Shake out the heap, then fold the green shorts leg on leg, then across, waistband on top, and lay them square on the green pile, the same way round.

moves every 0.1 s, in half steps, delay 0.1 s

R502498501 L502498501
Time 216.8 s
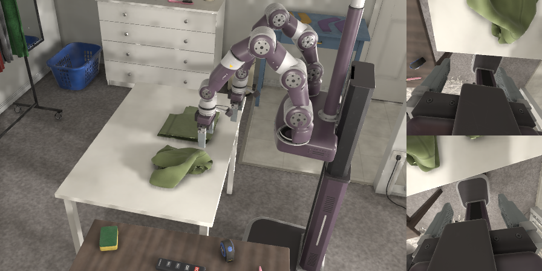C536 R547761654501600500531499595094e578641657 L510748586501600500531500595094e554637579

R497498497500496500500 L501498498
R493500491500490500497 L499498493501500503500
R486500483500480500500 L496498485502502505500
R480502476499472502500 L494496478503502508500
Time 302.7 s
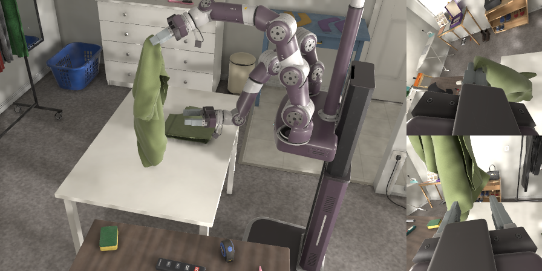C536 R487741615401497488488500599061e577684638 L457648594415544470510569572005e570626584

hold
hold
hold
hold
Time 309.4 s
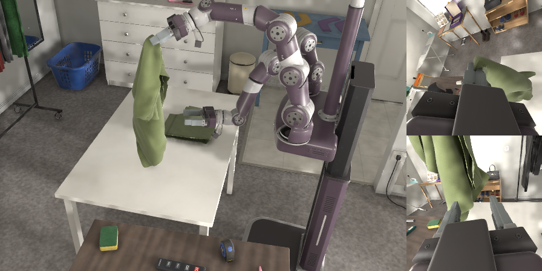C536 R487741615401497488488500599061e577684638 L457648594415544470510569572005e570626584

hold
hold
hold
hold
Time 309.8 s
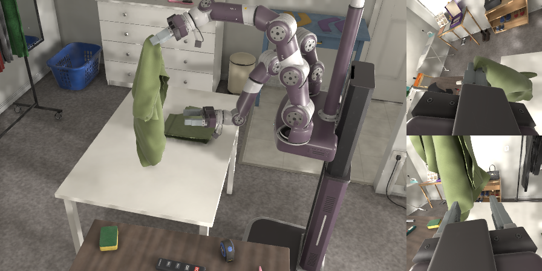C536 R487741615401497488488500599061e577684638 L457648594415544470510569572005e570626584

hold
hold
hold
hold
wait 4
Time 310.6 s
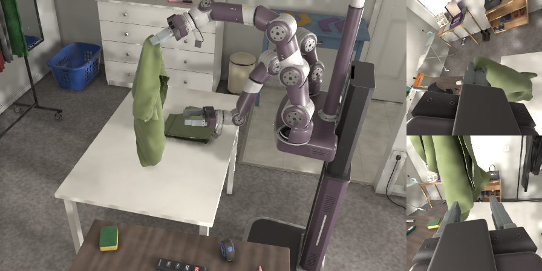C536 R487741615401497488488500599061e577684638 L457648594415544470510569572005e570626584

hold
hold
hold
hold
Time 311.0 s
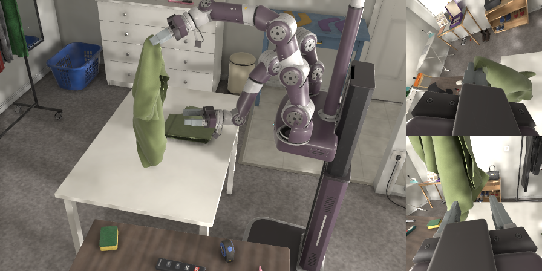C536 R487741615401497488488500599061e577684638 L457648594415544470510569572005e570626584

hold
hold
hold
hold
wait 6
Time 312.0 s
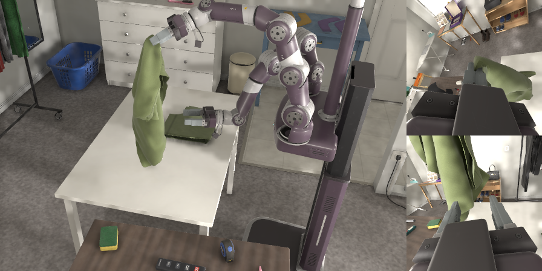C536 R487741615401497488488500599061e577684638 L457648594415544470510569572005e570626584

hold
hold
hold
hold
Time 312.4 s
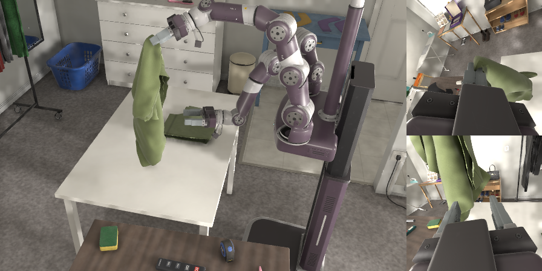C536 R487741615401497488488500599061e577684638 L457648594415544470510569572005e570626584

hold
hold
hold
hold
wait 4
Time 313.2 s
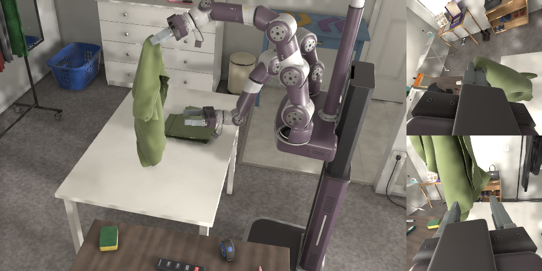C536 R487741615401497488488500599061e577684638 L457648594415544470510569572005e570626584

hold
hold
hold
hold
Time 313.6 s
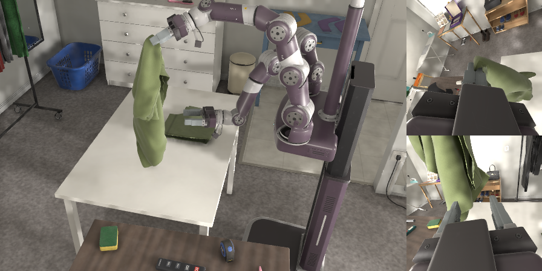C536 R487741615401497488488500599061e577684638 L457648594415544470510569572005e570626584

hold
hold
hold
hold
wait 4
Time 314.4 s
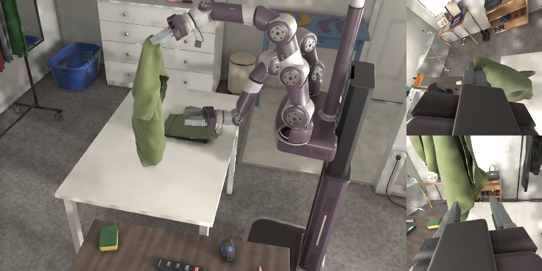C536 R487741615401497488488500599061e577684638 L457648594415544470510569572005e570626584

hold
hold
hold
hold
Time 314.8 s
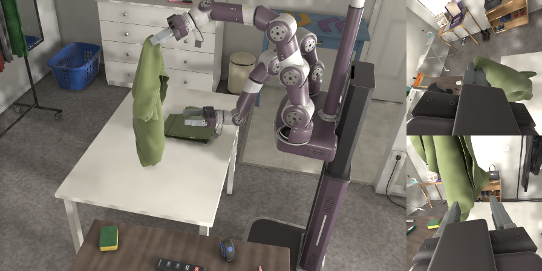C536 R487741615401497488488500599061e577684638 L457648594415544470510569572005e570626584

hold
hold
hold
hold
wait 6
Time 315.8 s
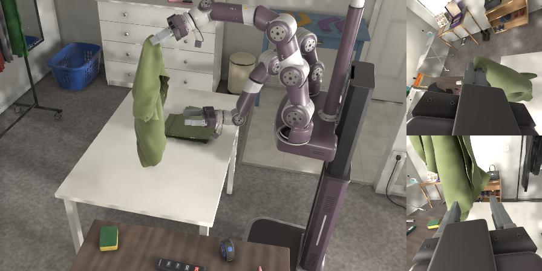C536 R487741615401497488488500599061e577684638 L457648594415544470510569572005e570626584

hold
hold
hold
hold
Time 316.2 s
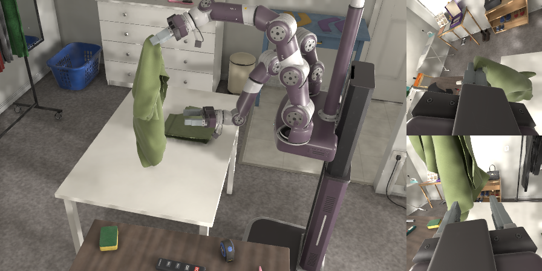C536 R487741615401497488488500599061e577684638 L457648594415544470510569572005e570626584

hold
hold
hold
hold
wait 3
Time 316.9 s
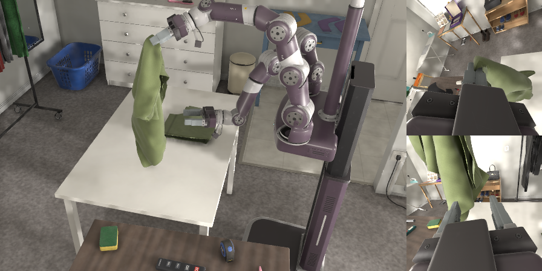C536 R487741615401497488488500599061e577684638 L457648594415544470510569572005e570626584

hold
hold
hold
hold
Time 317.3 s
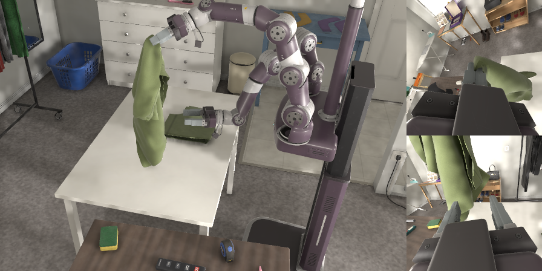C536 R487741615401497488488500599061e577684638 L457648594415544470510569572005e570626584

hold
hold
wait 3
R502498501500500500495
R495496502500502500500
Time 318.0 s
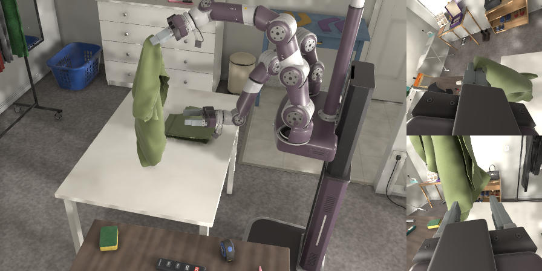C536 R487741615401497488488500599060e577684638 L457648594415544470510569572005e570626584

R485494504501506503494
R472492505500510504500
R463490504500512504493
R461488505500514504500
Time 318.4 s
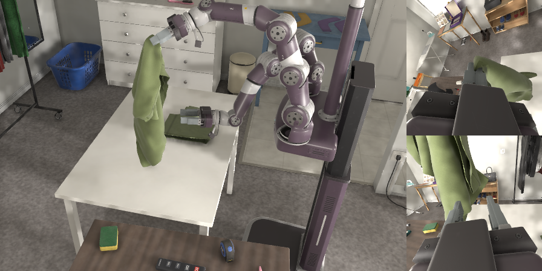C536 R482740616400495493493500600043e575685637 L458648594415544470510569572005e570626584

R462488503500516504495
R460490502500514504500
R461492501500514504500
R461492501498514504500
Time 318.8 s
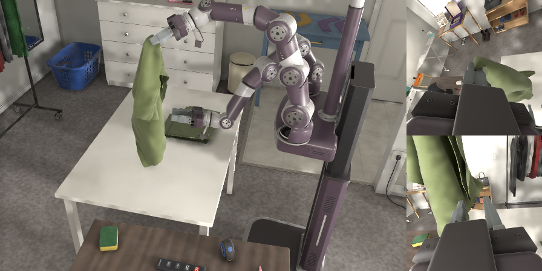C536 R472738616400491504504499600038e571690635 L457648594415544470510569572005e570626584

R464494498499512502500
R472494494
R482496492500502500497
R492496494499500502497
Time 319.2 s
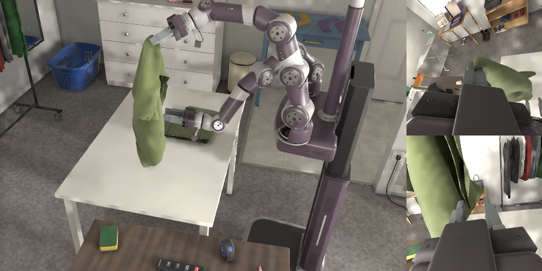C536 R465737615401490510510500599037e567695632 L457648594415544470510569572005e570626584

R501498498
hold
hold
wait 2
R497496501
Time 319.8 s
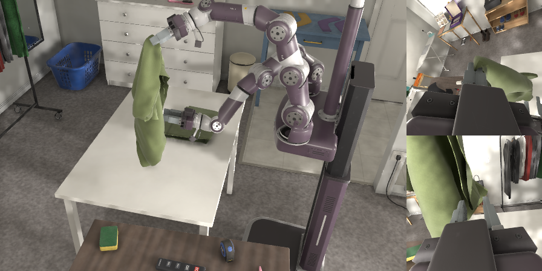C536 R464738614401489510510500599035e566696632 L457648594415544470510569572005e570626584

R491494501
R487494501
R483496504501502498500
R481494505
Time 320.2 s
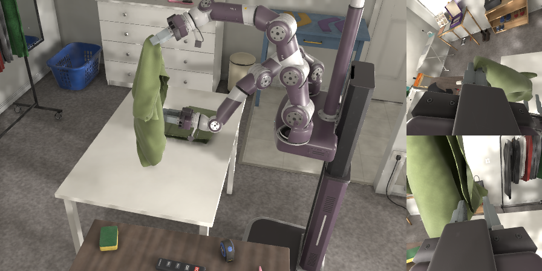C536 R461737614401489511511500599035e565697632 L457648594415544470510569572005e570626584

R480494507500504500500
R480496507500506500500
R482496507
R486496507500504500500
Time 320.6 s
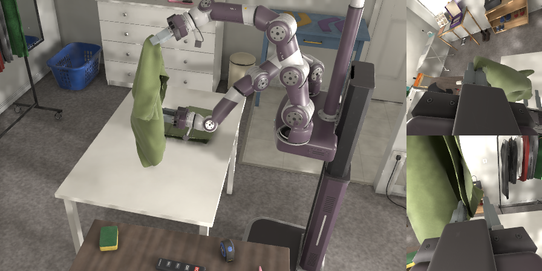C536 R456736615402490514514500599035e563699631 L457648594415544470510569572005e570626584

R491496507
R496498505
hold
hold
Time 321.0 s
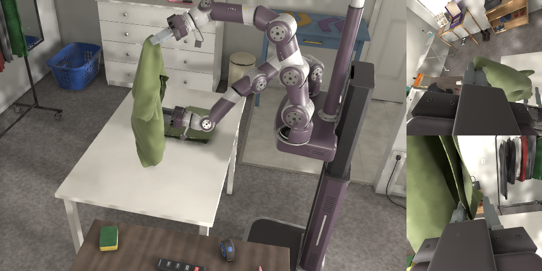C536 R454736616402490515515500599035e561701631 L457648594415544470510569572005e570626584

hold
R504498502500500500492
hold
R504498502500500500497
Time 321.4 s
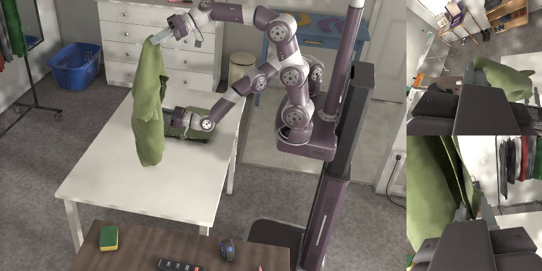C536 R454736616402490515515499599027e561701632 L457648594415544470510569572005e570626584

hold
R504496502499500502492
hold
R504498502500500500496
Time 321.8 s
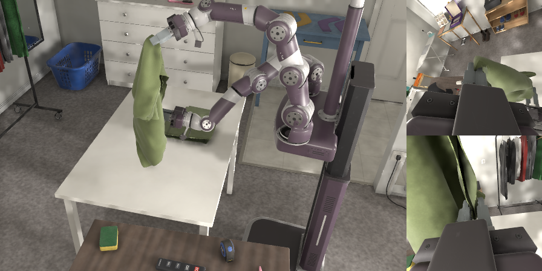C536 R454736616402490515515500599016e561701632 L457648594415544470510569572005e570626584

hold
hold
hold
R502496501500500500495
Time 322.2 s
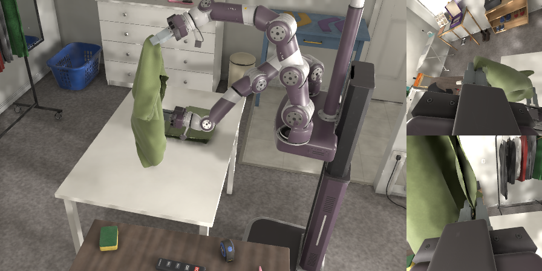C536 R454737616402490515515500599012e561701632 L457648594415544470510569572005e570626584

hold
R504498502500500500497
hold
hold
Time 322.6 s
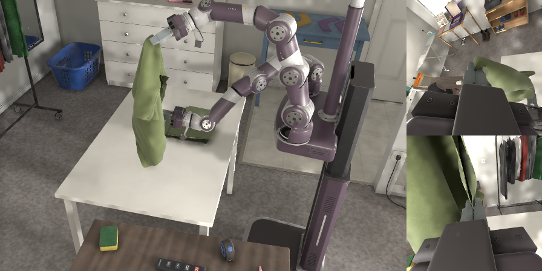C536 R454737616402490515515499599006e561701632 L457648594415544470510569572005e570626584

hold
hold
hold
hold
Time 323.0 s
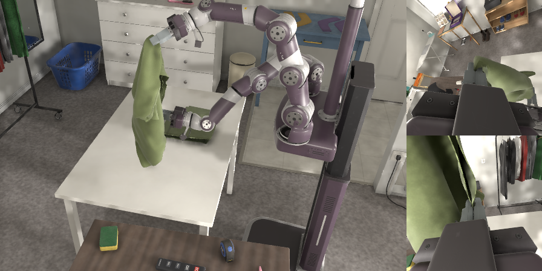C536 R454737616402490515515499599006e561701632 L457648594415544470510569572005e570626584

hold
hold
hold
hold
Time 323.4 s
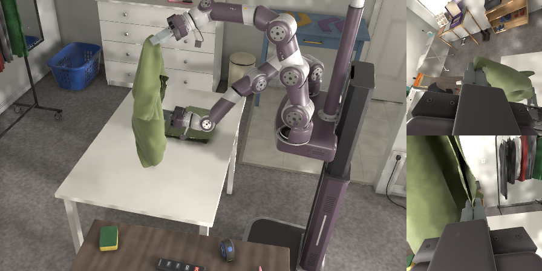C536 R454737616402490515515499599006e561701632 L457648594415544470510569572005e570626584

hold
hold
hold
hold
hold
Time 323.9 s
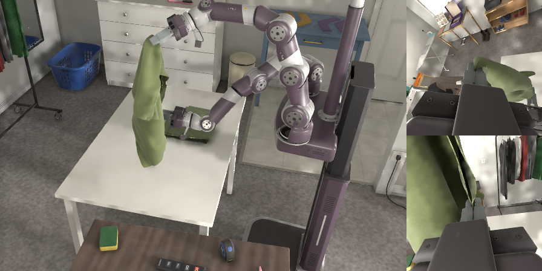C536 R454737616402490515515499599006e561701632 L457648594415544470510569572005e570626584

hold
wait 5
Re489490495
Re482478492 Le497496501
Re479474489 Le497502501
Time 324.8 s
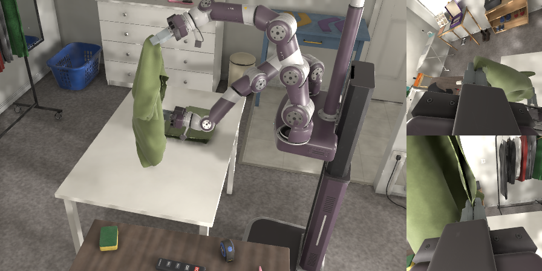C536 R454736616402490515515499599006e561700631 L457648594415544470510569572005e570626584

Re478480491
Re482480492 Le497504501
Re480480491 Le498502499
R506492507503498499500 L504496502
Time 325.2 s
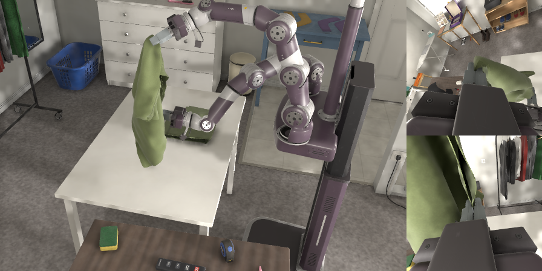C536 R454737616402490515515499599006e557695629 L457648594415544470510569572005e570626584

R509486515507494494500 L500496500499504502500
R511478524511488489500 L499498497497508501500
R514470534517484486500 L498498495497512501500
R517464538520482484500 L498500495496512498500
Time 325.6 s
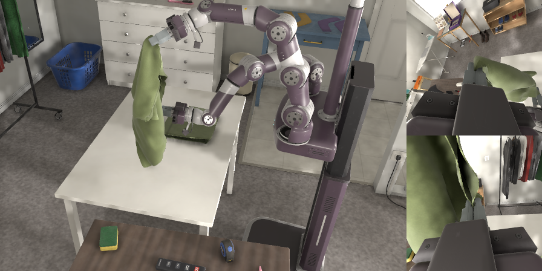C536 R455734619401495509509493599006e556687632 L456648593414544472513569571004e571626583

R517462538522480483500 L496502494496512498500
R515462537524482484500 L496502494496512498500
R515462537526482485500 L496500494498512499500
R516462535526484485500 L497500492498512499500
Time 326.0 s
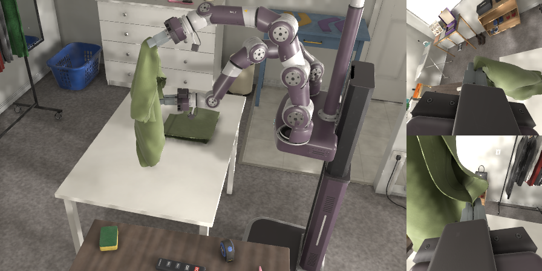C536 R458726627400506496494476597006e558671641 L455650591413545479520571568004e571625581

R516460535528486486500 L498500490496512498500
R516458535530486487500 L498502490496512498500
R514456532530488487500 L498502490496510498500
R515456530530490487500 L499502491496510498500
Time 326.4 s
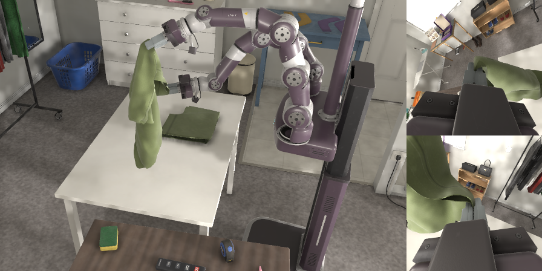C536 R461719634402518487481458589006e563659650 L453651589412546486527572564004e572625579

R513456530530492487500 L499502491496510498500
R513456530530494487500 L500502489496510498500
R514454528530494487500 L498504488497510497500
R514454528530494485500 L499504487497510497500
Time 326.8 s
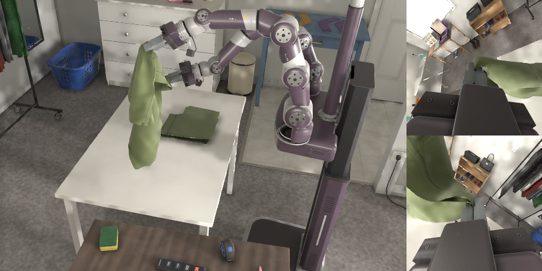C536 R463710640405530487471442577006e570648655 L452652587412547491533573560004e572625578

R513452530530494485500 L499502487496510498500
R514454528530494485500 L499504487497508497500
R513452525528492486500 L499504487497508497500
R512454523526490485500 L499502487497508497500
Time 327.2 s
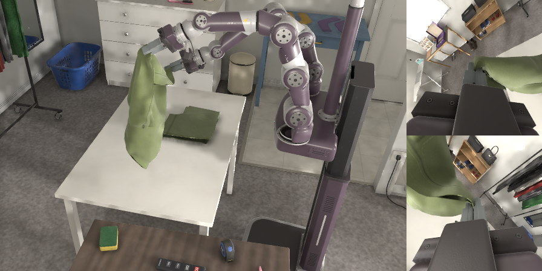C536 R466701646410542490461431561006e577641657 L451653584413550496539573556004e571625576

R511454524526492485500e514472508 L498504488497508497500e495504496
R511458524528492486500e510474507 L498504488497506497500e492504494
R512458523527488488500 L498504488497506497500e492504494
R511456520525486487500 L501504487497506497500e492504494
